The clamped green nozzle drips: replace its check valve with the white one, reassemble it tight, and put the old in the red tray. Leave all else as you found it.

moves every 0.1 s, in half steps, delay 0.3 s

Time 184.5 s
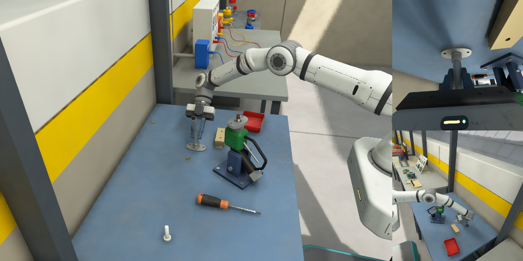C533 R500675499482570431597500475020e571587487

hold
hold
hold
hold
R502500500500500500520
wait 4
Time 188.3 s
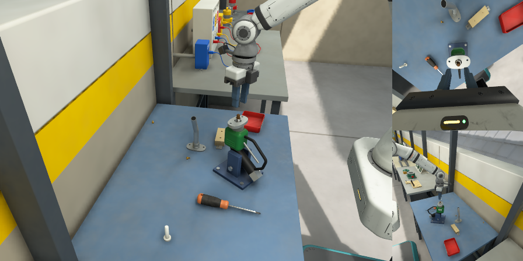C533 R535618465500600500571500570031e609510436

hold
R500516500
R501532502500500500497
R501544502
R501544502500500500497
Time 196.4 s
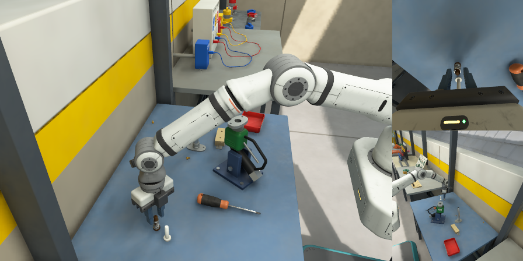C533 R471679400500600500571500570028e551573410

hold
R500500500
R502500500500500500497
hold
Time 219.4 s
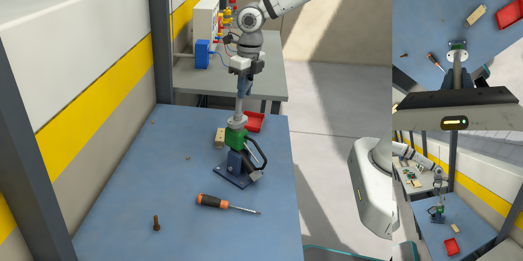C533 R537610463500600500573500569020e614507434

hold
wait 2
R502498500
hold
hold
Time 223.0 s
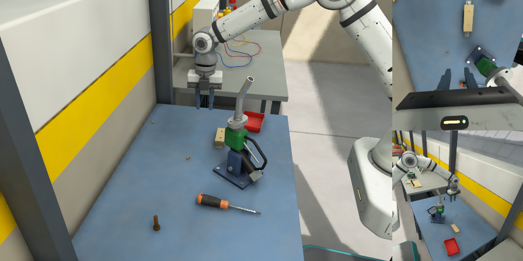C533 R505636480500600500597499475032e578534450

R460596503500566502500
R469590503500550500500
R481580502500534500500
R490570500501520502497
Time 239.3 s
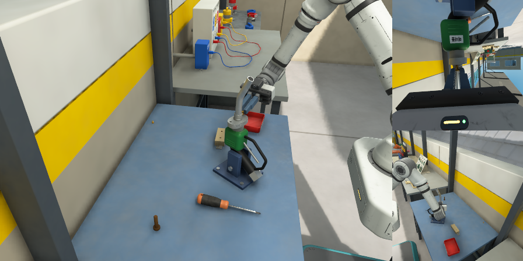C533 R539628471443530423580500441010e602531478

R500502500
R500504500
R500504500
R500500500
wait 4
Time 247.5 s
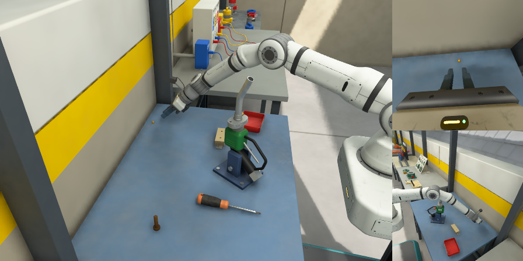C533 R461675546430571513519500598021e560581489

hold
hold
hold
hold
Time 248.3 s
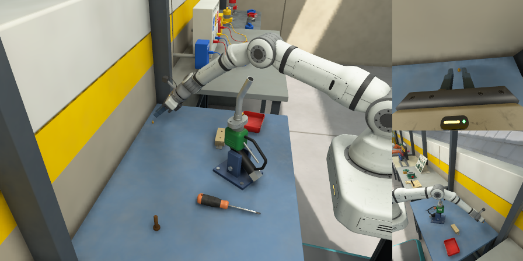C533 R456675547430570513519500598021e556581490

R482528506500498500500
R487524503
R489522504
R494512501
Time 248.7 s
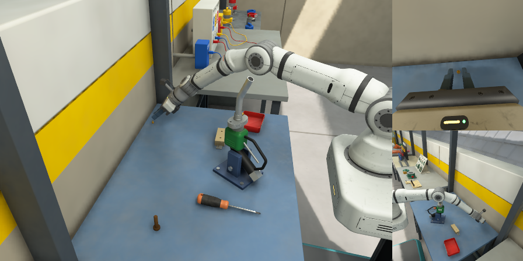C533 R452680548430571513519500598021e554591490

hold
hold
hold
hold
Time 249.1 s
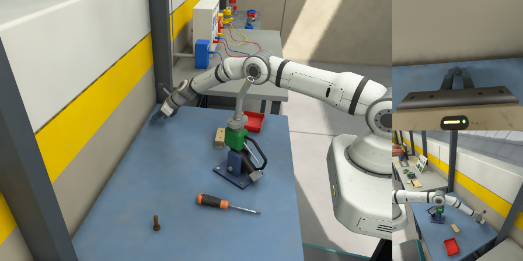C533 R451684549430571512518500598021e554596490

R500502500
R500506500
R500508500
R500506500
R502506500
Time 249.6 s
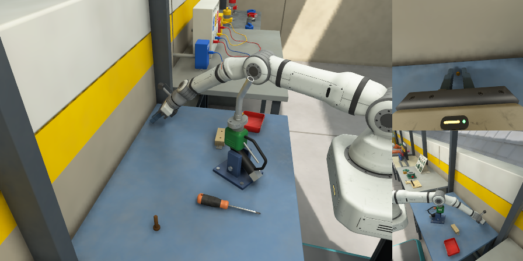C533 R451684549430571512518500598021e554596490

R502506500
R500506500
R500504500
R500504500
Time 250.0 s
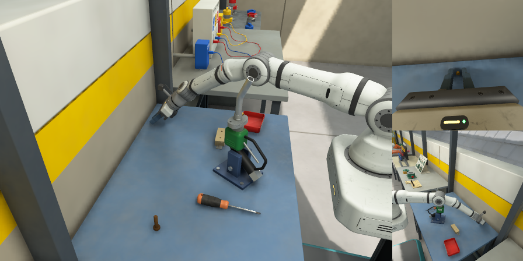C533 R451686549430571512518500598021e554598490

R500506500
R500500500
hold
hold
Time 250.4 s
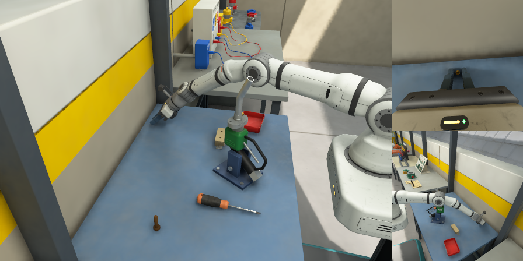C533 R451686549430570513518500598021e554598490

hold
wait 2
R500494500
R498490501500502498500
R498490501
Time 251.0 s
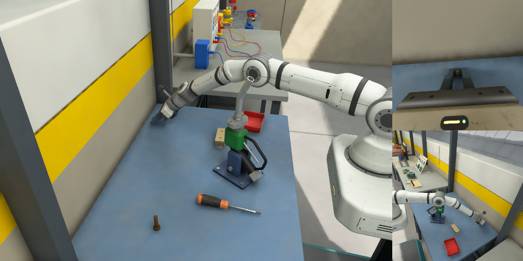C533 R451686549430571512518500598021e554598490

hold
hold
R500498500500500500495
hold
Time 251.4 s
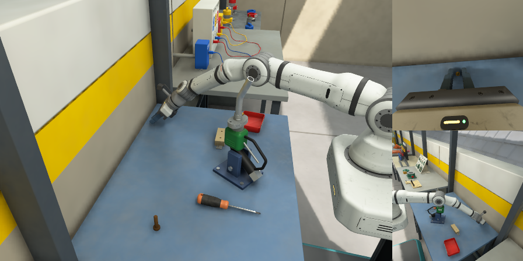C533 R450685549431571513519500598021e554597490

hold
R502500500500500500495
hold
R500500500500500500497
hold
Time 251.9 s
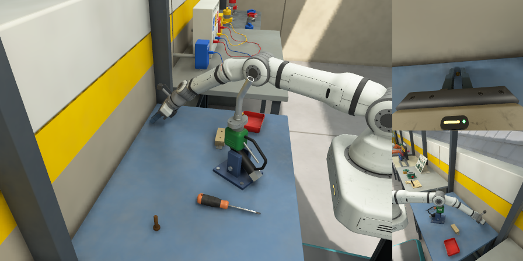C533 R450685549431571513519500598011e554597490

R500500498500500500497
hold
hold
hold
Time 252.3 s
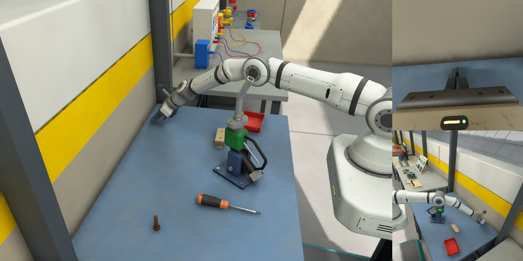C533 R450685549431571513519500598004e553597490

hold
R508478500500500500505
R517460498500498498500
R528450496500494492500
R540462495496490481500
R553476494495484468500
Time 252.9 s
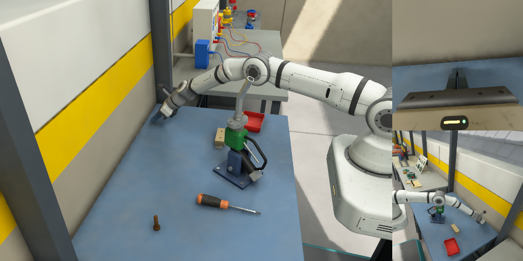C533 R451682549431571513519500598004e554592490

R563490494496480456500
R569496494497478450500
R571498494500478449500
R571498494502478449500
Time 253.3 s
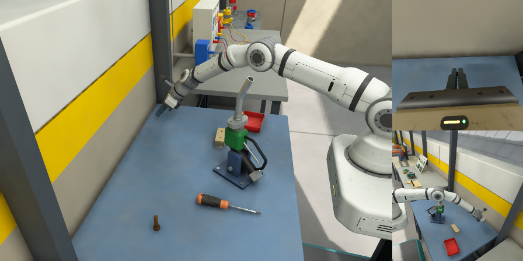C533 R460676547442581506510500600004e556584491

R571498494502478449500
R572500492504478449500
R574498493507476450500
R572496492510476449500
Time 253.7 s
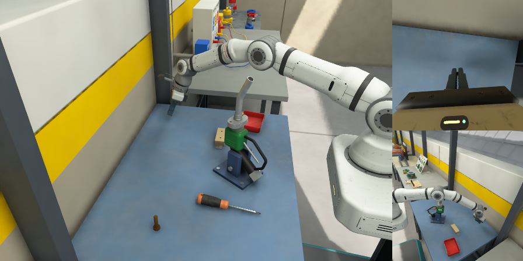C533 R475675546474597499494499600004e556585490

R574496493512476449500
R574500493513476452500
R572500490515478454500
R563506492514480458500
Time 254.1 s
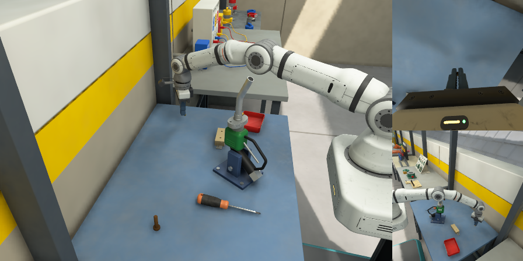C533 R489674545509600503477499597004e553587488

R551516493512484466500
R532534495507490477500
R517542498505494489500
R504544499
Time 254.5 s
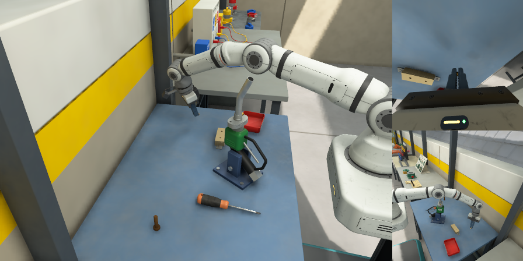C533 R503675544537592516462500593004e551585484

R500538498
R500524498
hold
hold
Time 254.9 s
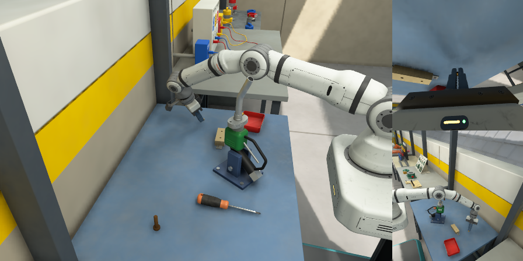C533 R507683543543588520459500591004e549591484

hold
hold
hold
R500502500
R500504500
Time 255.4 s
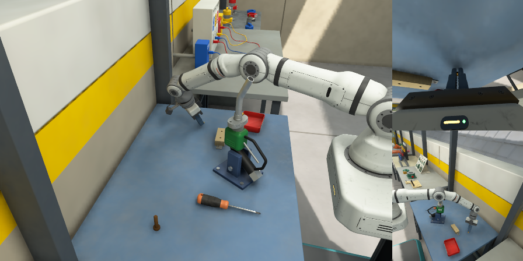C533 R507685543543588520459500591004e549592484

R500506500
R500504500
R500504500
R500504500
R500506500
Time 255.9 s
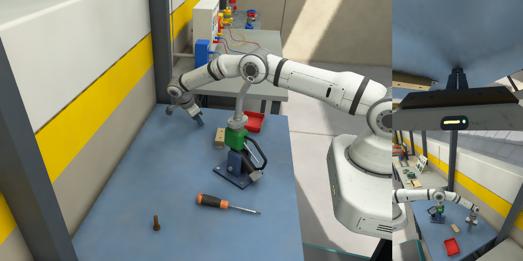C533 R507686543543588520459500591004e549593484

R500500500
hold
hold
hold
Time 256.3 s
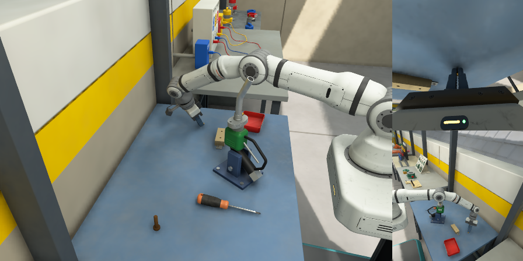C533 R507687543543588520459500591004e549593484

hold
hold
R500498500500500500523
hold
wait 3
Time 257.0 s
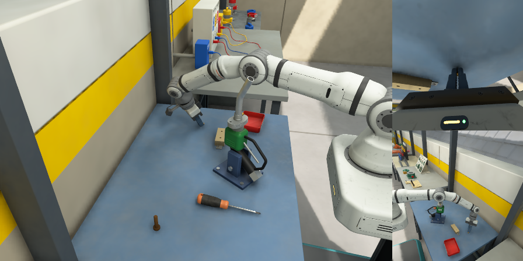C533 R507687543543588520459500591004e549593484

hold
hold
hold
R500498500497500503500
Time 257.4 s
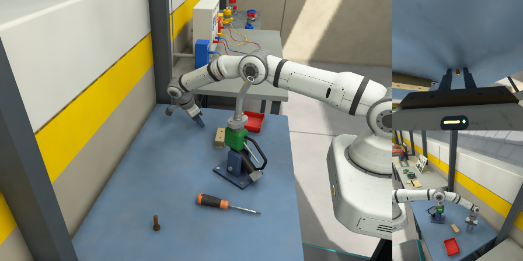C533 R507687543543588520459500591027e549593484

R500496500496502509500
R502494500495502511500
R502494500495500511500
R502496500495500511500
R501496502495500511500
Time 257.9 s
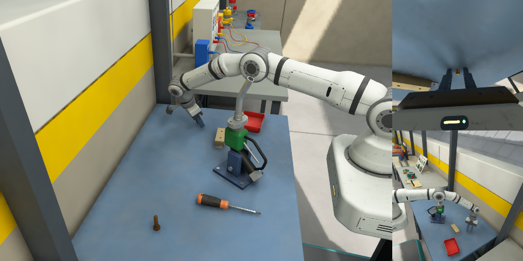C533 R507686543539590517459500591027e550589485

R504498501492502517500
R505500503488502524500
R511502505484502531500
R515502508484502535500
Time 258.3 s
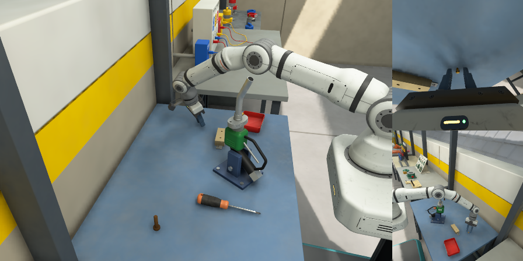C533 R507685543530594514460500592027e553583486

R513500505486502534500
R509500504490502526500
R504506501494502517500
R502510500
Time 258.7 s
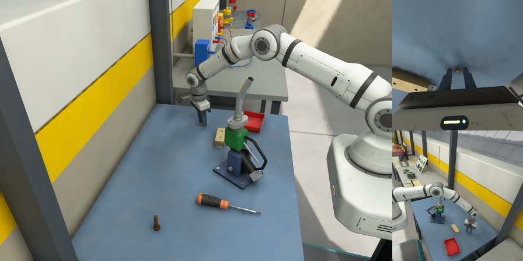C533 R509686545508600503461500592027e560573491

R500508500498500501500
R500502500498500500493
R500500500500500500500
hold
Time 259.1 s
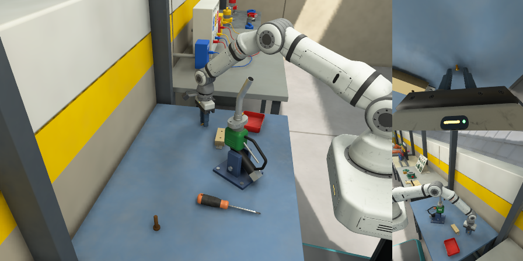C533 R510687545500600500462500593027e563572493

R500500500500500500493
hold
R500500500500500500494
R500498498
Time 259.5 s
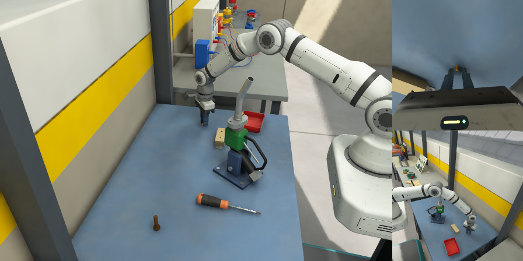C533 R510687545500600500462500593015e563572493

R500498498500500500497
hold
R500500500500500500497
R500500500500500500497
